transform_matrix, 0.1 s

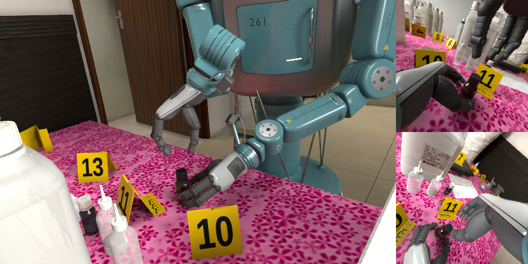R 492 -171 136, 0 0 -100, 29 -96 0, 36, tips 15 21 124, 21 73 125, 4 73 125. L 490 -160 33, 11 -86 -49, -99 -12 0, 48, tips 15 -16 124, 21 -79 125, 4 -79 125. Camera 948 65 363, -86 -36 -35, -35 93 -9
right matrix: 0.957 0.290 0.004 0.492 0.290 -0.957 -0.001 -0.171 0.004 0.002 -1.000 0.136; gripper: 0.036; thumb: 0.015 0.021 0.124; index: 0.021 0.073 0.125; middle: 0.004 0.073 0.125
left matrix: 0.060 -0.992 0.108 0.490 -0.491 -0.123 -0.863 -0.160 0.869 -0.001 -0.494 0.033; gripper: 0.048; thumb: 0.015 -0.016 0.124; index: 0.021 -0.079 0.125; middle: 0.004 -0.079 0.125

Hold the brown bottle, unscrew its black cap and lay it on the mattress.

left matrix: 0.061 -0.992 0.109 0.491 -0.492 -0.125 -0.861 -0.167 0.868 -0.001 -0.496 0.029; gripper: 0.049; thumb: 0.015 -0.015 0.124
